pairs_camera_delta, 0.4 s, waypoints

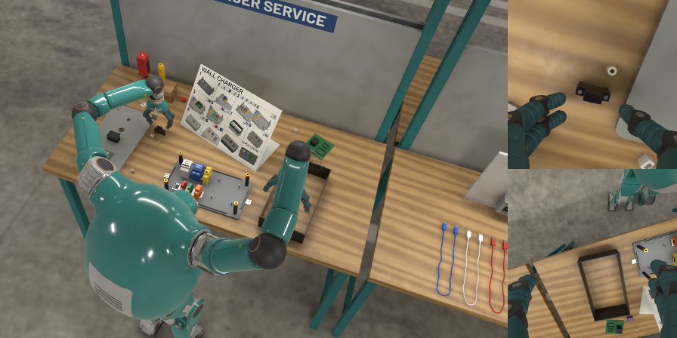R 107 90 1574, -8 58 81, -84 -48 26, 126, tips 0 -75 146, 12 74 147, -12 74 147. L -413 -202 2158, -8 58 81, -99 -14 1, 60, tips 0 39 145, 12 -38 147, -12 -38 146. Base. Camera 1737, 8 -58 -81

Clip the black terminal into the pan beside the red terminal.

R: position x=+0 y=+0 z=+0 | L: position x=-3 y=+22 z=+27 rotation rx=+0.3 ry=+0.6 rz=+0.2 grip=+1 thumb thumb_x=+0 thumb_y=+0 thumb_z=+0 index index_x=+0 index_y=+0 index_z=+0 middle middle_x=+0 middle_y=+1 middle_z=+0 | base forward=+0 left=+0 turn_left=+0.0
